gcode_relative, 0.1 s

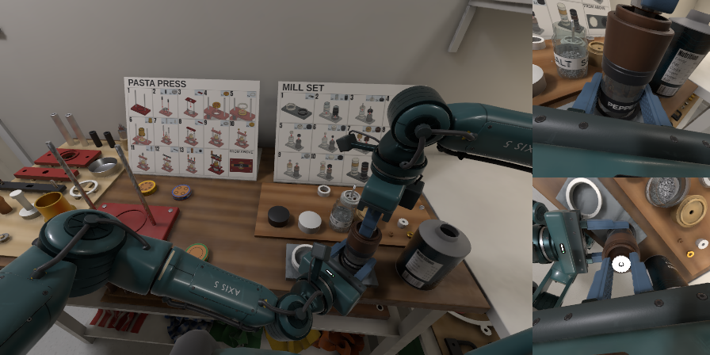R 330 -274 154, 0 0 -100, 63 -78 0, 24. L 330 -275 55, 42 -89 -18, -90 -43 0, 51. Base. Camera 112 -22 494, 74 -20 -64, -26 -97 0

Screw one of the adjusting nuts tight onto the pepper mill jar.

T1 G91 G1 X0.0 Y0.0 Z0.0 A0.0 B0.0 C-11.7 S0.5
T2 G91 G1 X0.0 Y0.0 Z0.0 A0.0 B0.0 C0.0 S41.1
